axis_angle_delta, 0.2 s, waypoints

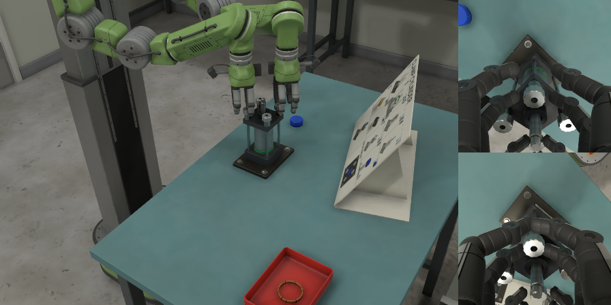R 529 -37 187, 0 0 -100, -67 75 0, 0, tips 19 -7 142, 18 2 140, -18 15 146, -18 -18 146. L 617 47 187, 0 0 -100, 66 -75 0, 34, tips 18 25 147, 18 -25 147, -18 -25 147, -18 25 147. Base. Camera 1224 -984 935, -49 62 -61, 81 59 -5

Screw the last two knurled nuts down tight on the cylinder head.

right position: -0.4 -0.4 0.0; rotation: -0.10 0.12 -0.99 0.7; gripper: 0.1; thumb: 0.0 -0.9 0.3; index: 0.0 1.2 0.5; middle: 0.0 -0.3 -0.2; ring: 0.0 0.5 -0.2
left position: -0.2 -0.1 0.1; rotation: -0.02 -0.10 -0.99 0.2; gripper: 3.2; thumb: 0.0 0.0 0.0; index: 0.0 0.1 0.0; middle: 0.0 0.1 0.0; ring: 0.0 -0.1 0.0
base: 0.0 0.0 0.0
